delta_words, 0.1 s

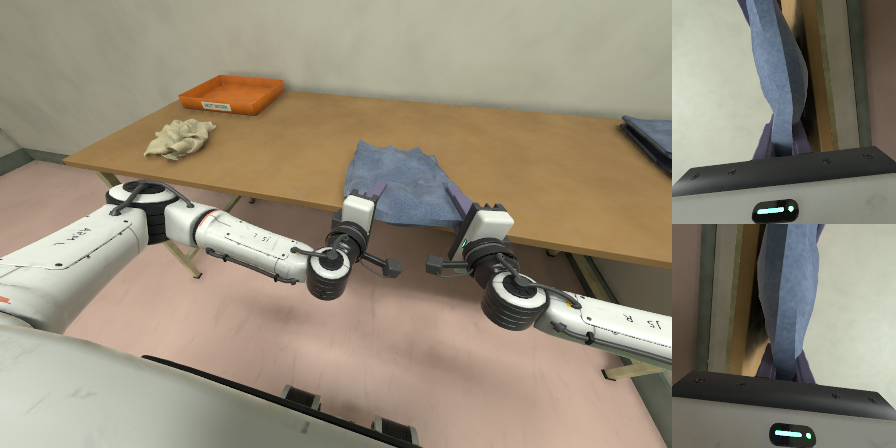R 258 332 382, 8 14 99, 1 -99 14, 18. L 99 330 398, 43 14 89, -6 99 -13, 18. Base. Head 15 48. Camera 1184, 0 74 67, 100 0 0

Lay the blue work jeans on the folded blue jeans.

R right 0 tipaway 0 close 8 L right 0 tipaway 0 close 10 B500500500 E499500
